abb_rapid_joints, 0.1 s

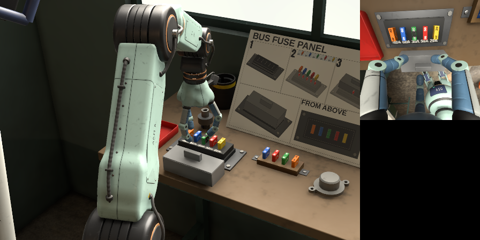R joints 5 19 91 1 61 140, 488 -40 107, -4 1 -100, -82 -57 3, 55, tips 0 -36 146, 30 17 147, -30 18 147. Torso joints 158. Base. Camera -704 -264 866, 84 19 -51, 18 -98 -6
MoveAbsJ [4.9,19.4,90.9,1.4,60.9,139.5], vmax, fine, tool0;
g_MoveTo 54.8;
Set_thumb [0.0,-36.3,146.4];
Set_index [30.1,17.4,146.6];
Set_middle [-30.3,17.8,146.6];
Set_torso [157.6];
Set_base [0.0,0.0,0.0];

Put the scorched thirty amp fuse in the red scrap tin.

MoveAbsJ [4.8,22.7,85.3,0.9,61.9,138.3], vmax, fine, tool0;
g_MoveTo 60.5;
Set_thumb [0.0,-38.0,146.3];
Set_index [33.6,19.2,146.6];
Set_middle [-32.7,19.2,146.4];
Set_base [0.1,0.0,0.0];
